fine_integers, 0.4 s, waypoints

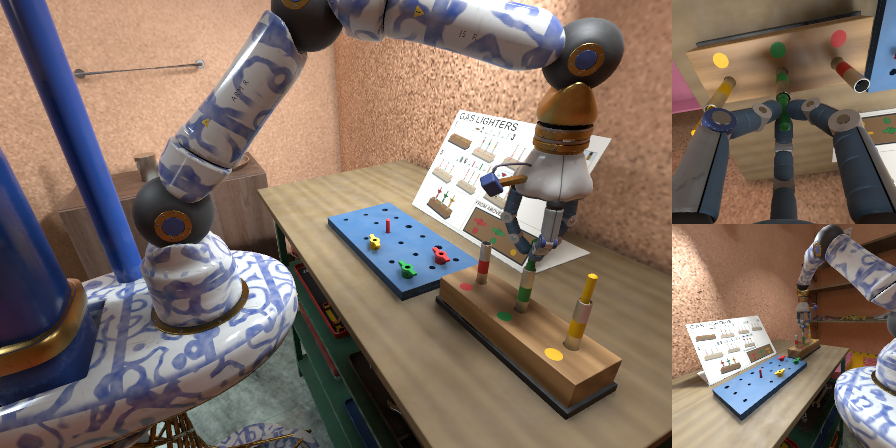R 524 -247 175, 3 3 -100, 63 77 4, 6, tips 0 -11 146, 10 6 146, -9 5 145. Base. Camera 102 -544 456, 33 83 -45, 92 -40 -6
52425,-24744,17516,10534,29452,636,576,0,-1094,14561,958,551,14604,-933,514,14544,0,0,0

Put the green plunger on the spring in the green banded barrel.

52392,-24668,16739,10536,29447,635,0,0,-506,14304,297,47,14183,-403,216,14250,-18,11,-1
